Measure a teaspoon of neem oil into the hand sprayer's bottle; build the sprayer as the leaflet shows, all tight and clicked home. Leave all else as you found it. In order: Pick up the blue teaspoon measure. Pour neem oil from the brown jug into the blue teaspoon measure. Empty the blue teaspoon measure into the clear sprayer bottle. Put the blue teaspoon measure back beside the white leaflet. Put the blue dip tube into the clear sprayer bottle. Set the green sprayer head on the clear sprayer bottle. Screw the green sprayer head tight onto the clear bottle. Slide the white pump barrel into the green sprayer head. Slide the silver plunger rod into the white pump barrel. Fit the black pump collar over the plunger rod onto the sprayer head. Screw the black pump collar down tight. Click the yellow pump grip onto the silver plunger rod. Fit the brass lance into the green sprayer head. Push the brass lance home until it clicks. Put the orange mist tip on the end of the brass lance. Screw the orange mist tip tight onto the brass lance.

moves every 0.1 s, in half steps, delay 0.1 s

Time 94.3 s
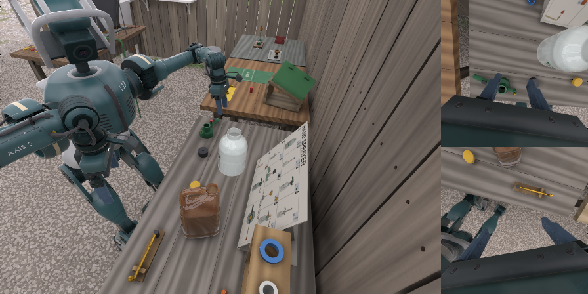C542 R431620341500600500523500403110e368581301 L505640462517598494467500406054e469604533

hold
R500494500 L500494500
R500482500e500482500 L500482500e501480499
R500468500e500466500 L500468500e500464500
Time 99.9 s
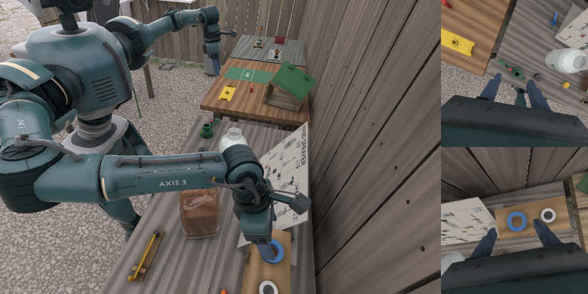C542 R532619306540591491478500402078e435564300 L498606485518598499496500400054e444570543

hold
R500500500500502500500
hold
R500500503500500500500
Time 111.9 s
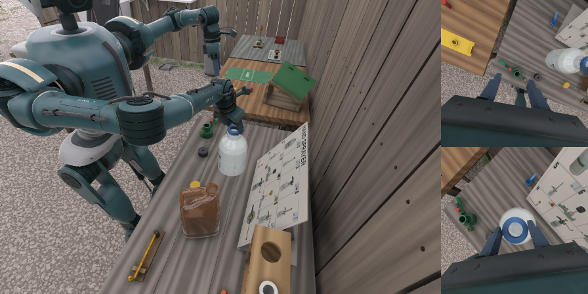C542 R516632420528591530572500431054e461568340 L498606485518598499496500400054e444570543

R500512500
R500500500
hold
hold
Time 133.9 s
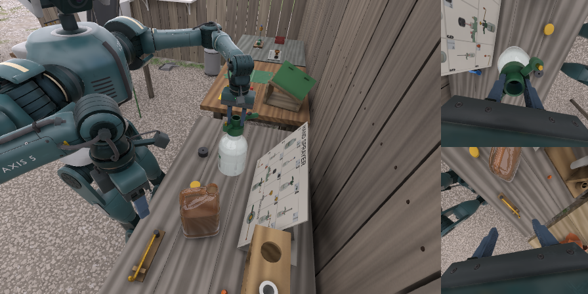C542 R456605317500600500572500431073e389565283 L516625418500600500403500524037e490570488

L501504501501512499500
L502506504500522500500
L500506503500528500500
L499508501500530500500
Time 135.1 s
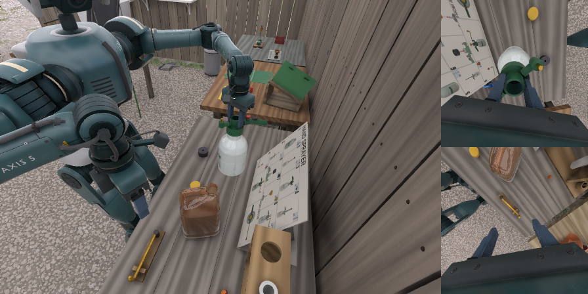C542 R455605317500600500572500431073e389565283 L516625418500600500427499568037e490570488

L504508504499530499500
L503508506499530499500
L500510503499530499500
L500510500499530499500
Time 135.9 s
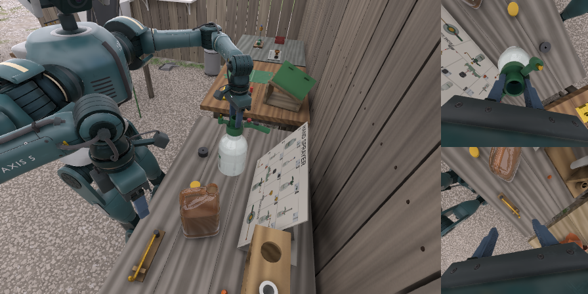C542 R455605317500600500572500431073e389565283 L516625418500600500460499592037e490571488

hold
hold
hold
L503510503499508499500
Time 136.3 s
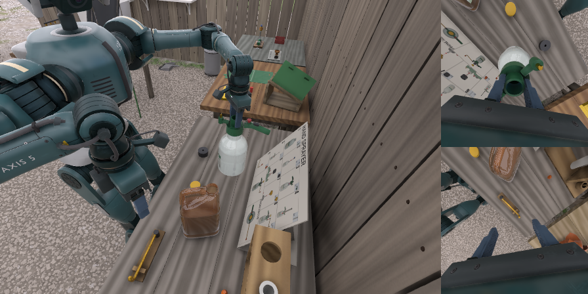C542 R455605317500600500572500431073e389565283 L516625418500600500463499593037e490571488

L504510504499518499500
L505510507499526499500
L500510506499528499500
L499510501499530499500
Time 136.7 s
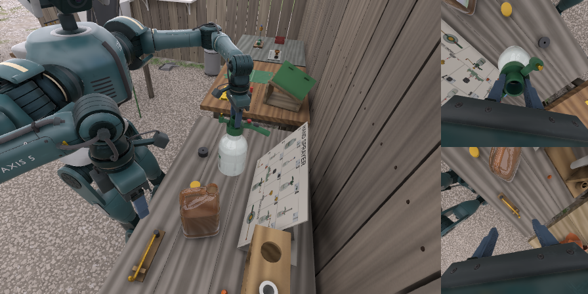C542 R455605317500600500572500431073e389565283 L516625419500600500473500596037e490571488

L497512497499530499500
L500512494499530499500
L501510493499530499500
L503510494497530500500
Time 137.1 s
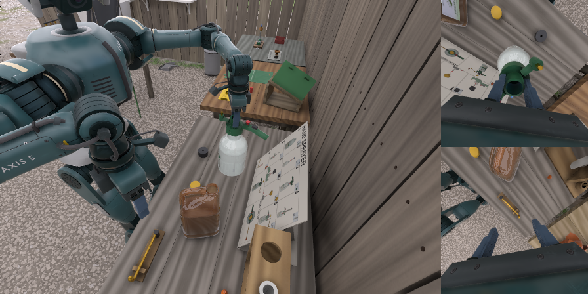C542 R455605317500600500572500431073e389565283 L515625419500600501493499600037e490571488

L506512497497530500500
L507510498497530500500
L507508501497530500500
L503500503497530500500
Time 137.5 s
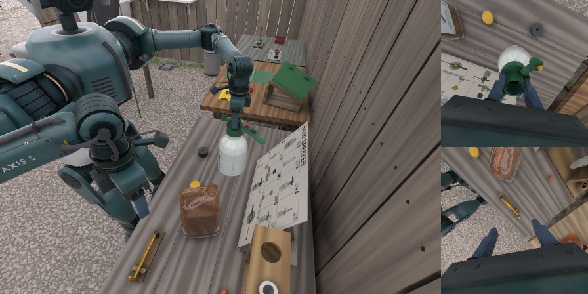C542 R456605317500600500572500431073e389565283 L516627419500600501515499599037e490572488

L499504504499528499500
L497508503499528499500
L497510500500528500500
L499514499500528500500
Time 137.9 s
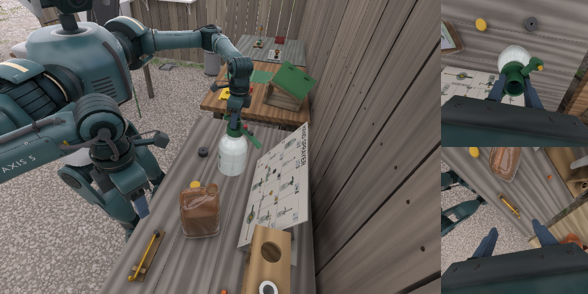C542 R456605317500600500572500431073e389565283 L516627419500600500535500594037e490572489

L501514499500530500500
L503512500499522499500
L503512500497512500500
hold
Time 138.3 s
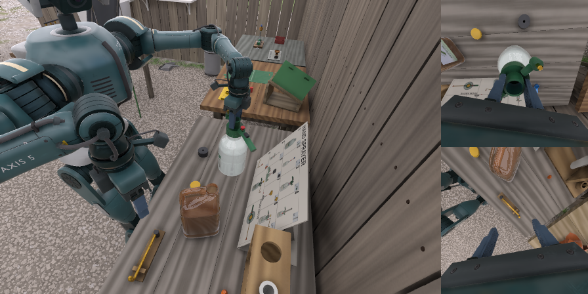C542 R455605317500600500572500431073e389565283 L516627419500600501552499585037e490572488

hold
hold
hold
L506512503499508499500
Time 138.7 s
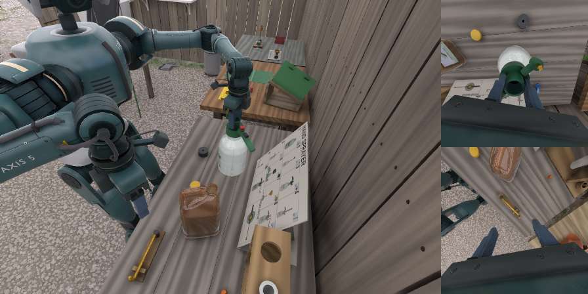C542 R455605317500600500572500431073e389565283 L516627419500600501553499585037e490573488

L506514505499520499500
L503514506497528500500
L497514506499530501500
L496514502500528500500
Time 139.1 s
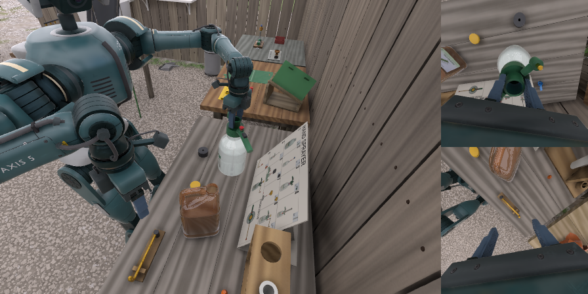C542 R455605317500600500572500431073e389565283 L516627419500600500563500578037e490573489

L497514497500528500500
L498514493499530501500
L501514490497530503500
L504514490497530503500
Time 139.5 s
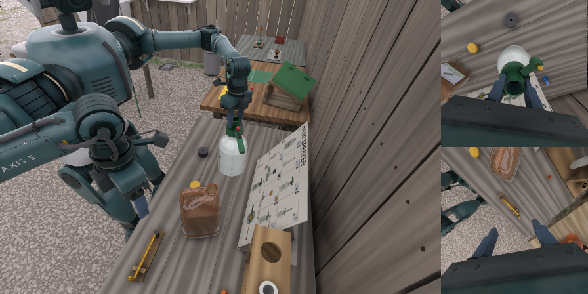C542 R455605317500600500572500431073e389565283 L515627420502600501578498563037e490573489

L507504493499530501500
L507502498497530500500
L504506501496528502500
L502508504499528501500
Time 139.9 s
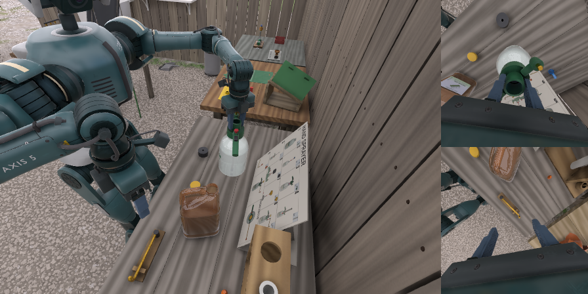C542 R456605317500600500572500431073e389565283 L517629419501600501589499545037e490574488

L499510507500528500500
L497512506499530501500
L496514502499530501500
L494514500500530500500
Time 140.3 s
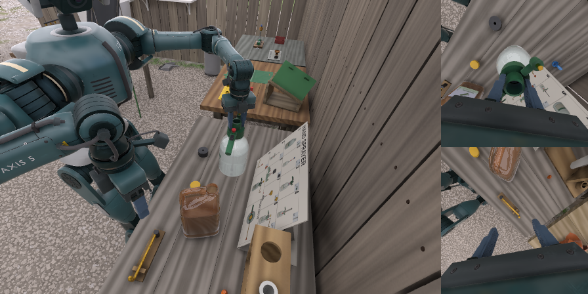C542 R455605317500600500572500431073e389565283 L517629419501600500597499526037e490574489

L496514502499528501500
L497514503499520501500
hold
hold
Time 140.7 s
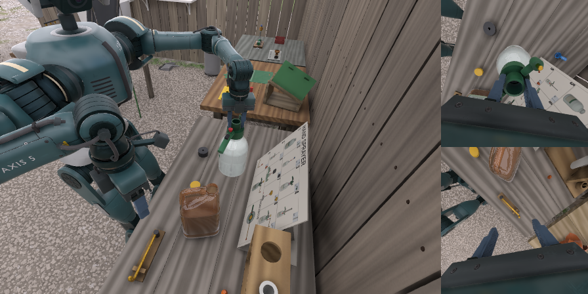C542 R455605317500600500572500431073e389565283 L517629419501600500600499507037e490574489

hold
hold
L497514503499520501500
L500512503499560501500
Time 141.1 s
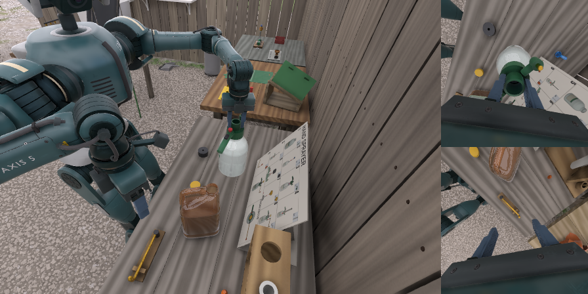C542 R455605317500600500572500431073e389565283 L517629419501600500600499506037e490574488

L500512503499590501500
L500510503499598501500
L500510503499600501500
L500510503499600501500
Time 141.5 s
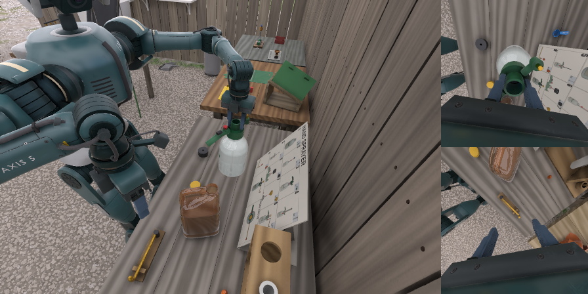C542 R455605317500600500572500431073e389565283 L517629419501600500589500454037e490574488

L499510501499600501500
L499510501499600501500
L499510501499600501500
L499510501499600501500
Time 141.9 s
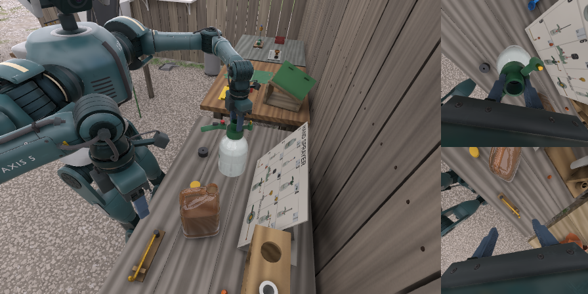C542 R456605317500600500572500431073e389565283 L517630419501600500537500407037e490575488

L499510501499600501500
L499510501499602501500
L499508501499600501500
L499510501499600501500
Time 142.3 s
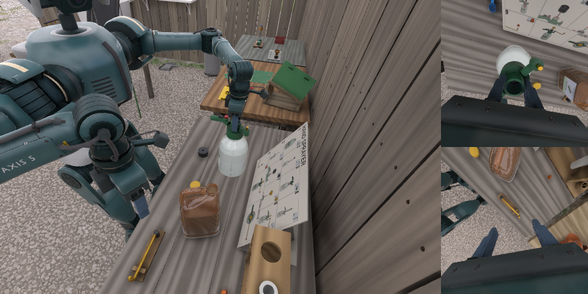C542 R456605317500600500572500431073e389565283 L517630418501600500466501406037e490575488

L499510501499596501500
L499510501499568501500
L500510503499530501500
hold
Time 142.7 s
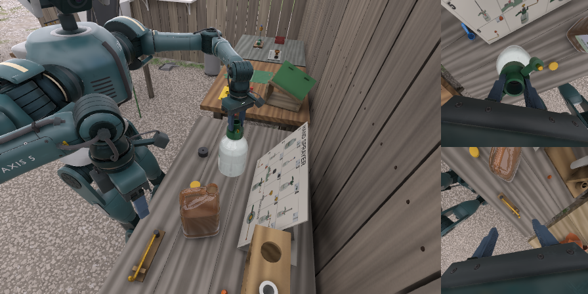C542 R455605317500600500572500431073e389565283 L517630418501600500417501444037e490575488

hold
hold
hold
L500502503500500500500
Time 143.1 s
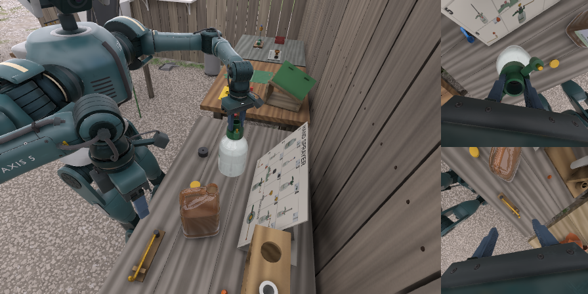C542 R455605317500600500572500431073e389565283 L517630418501600500415501447037e490575488

L500502503499500501517
hold
hold
hold
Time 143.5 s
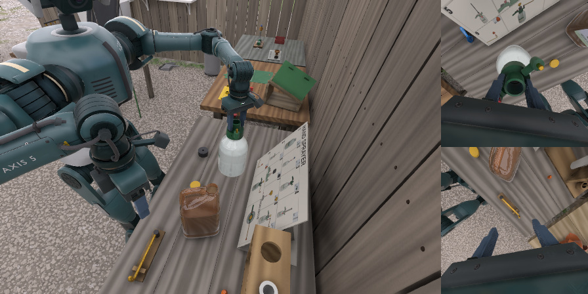C542 R456605317500600500572500431073e389565283 L517630418500600500415500447047e490575488

L500498500
L500482500
L500464500
L499452499
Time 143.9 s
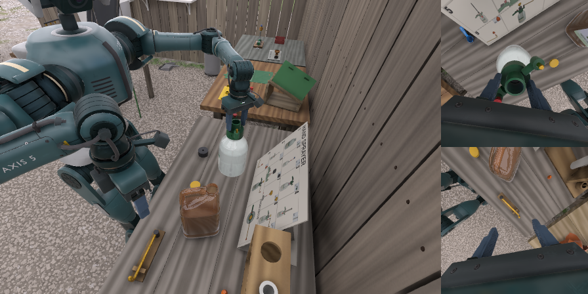C542 R456605317500600500572500431073e389565283 L517629419500600500415500447054e490575488

L499454499499492501500
L500472500500454503500
L501490501501414501500
L500500500501390501500
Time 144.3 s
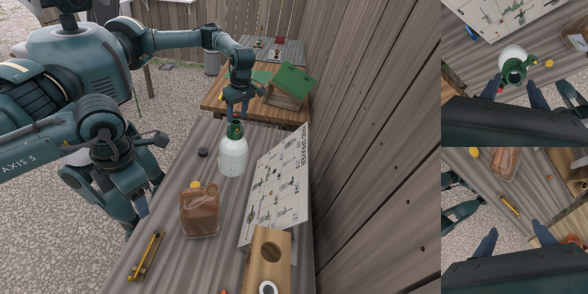C542 R456605317500600500572500431073e389565283 L517620418499600499423499436054e490571488

L500502500501386501500
L500502500501386501500
L500500500501388501500
L500500500501386501500
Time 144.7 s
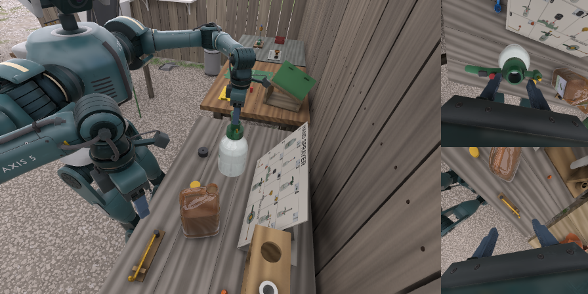C542 R456605317500600500572500431073e389565283 L517620419499600500492500400054e490571488

L500500500501386501500
L500500500503386500500
L500500500503386500500e499490501
L500500500500386500500
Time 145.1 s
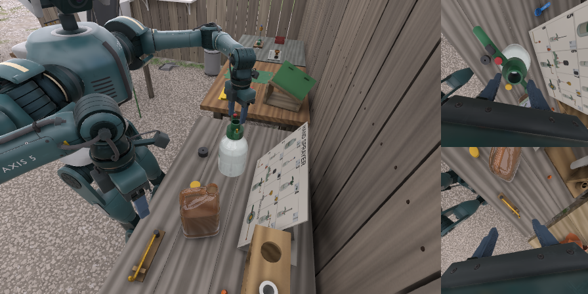C542 R456605317500600500572500431073e389565283 L517620419499600500568500426054e490571488

L500500500500386500500
L499500501501388501500
L500500500501388501500
L500500500501386501500
